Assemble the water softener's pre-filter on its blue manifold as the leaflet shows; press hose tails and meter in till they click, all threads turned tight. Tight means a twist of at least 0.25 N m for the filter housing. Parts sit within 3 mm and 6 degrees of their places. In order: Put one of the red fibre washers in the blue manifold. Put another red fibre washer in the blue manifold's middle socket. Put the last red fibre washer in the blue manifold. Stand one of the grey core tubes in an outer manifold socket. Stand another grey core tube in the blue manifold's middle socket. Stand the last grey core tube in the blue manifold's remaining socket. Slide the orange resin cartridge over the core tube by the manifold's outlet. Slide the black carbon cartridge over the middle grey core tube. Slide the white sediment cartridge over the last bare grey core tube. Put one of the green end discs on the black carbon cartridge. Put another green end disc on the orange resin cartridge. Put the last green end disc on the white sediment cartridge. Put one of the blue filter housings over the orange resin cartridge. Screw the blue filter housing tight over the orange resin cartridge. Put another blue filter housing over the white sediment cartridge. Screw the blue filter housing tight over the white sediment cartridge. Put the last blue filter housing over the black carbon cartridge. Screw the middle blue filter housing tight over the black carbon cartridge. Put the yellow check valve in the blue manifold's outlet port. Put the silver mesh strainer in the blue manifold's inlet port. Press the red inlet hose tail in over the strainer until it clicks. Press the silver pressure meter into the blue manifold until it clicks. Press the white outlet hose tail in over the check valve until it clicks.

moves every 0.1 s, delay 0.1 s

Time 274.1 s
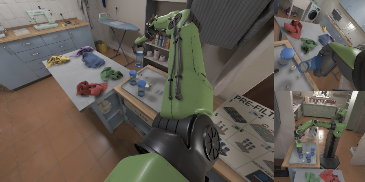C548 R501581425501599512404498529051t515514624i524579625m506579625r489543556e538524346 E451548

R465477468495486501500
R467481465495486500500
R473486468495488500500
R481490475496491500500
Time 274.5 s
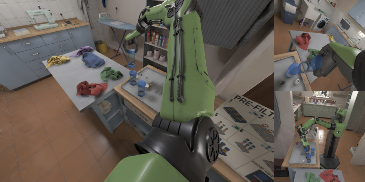C548 R485572411499600505400499508051t515514624i524579625m506579625r489543556e534514343 E451548

R490494485t500527494
hold
hold
hold
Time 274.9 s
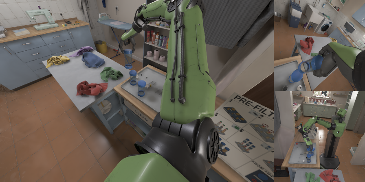C548 R482570407499600503400499504051t514514624i524579625m506579626r489543556e533512342 E451548

hold
B499500500
B491500495
B476500486
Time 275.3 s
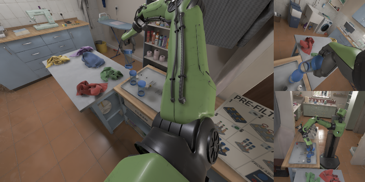C548 R483571407499600503400499504051t514514624i524579625m506579626r489543556e533512342 E451548

R503498498500500500500 B461501476
B451501469
B448502468
R500499499 B453501471
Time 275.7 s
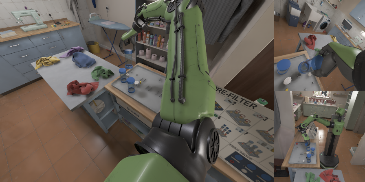C548 R483570407499600503400499504051t514514624i524579625m506579626r489543556e529512344 E451548

B465501479
B482500490
R495502502t503527494i498487498m500486496 B495500495
B501500492
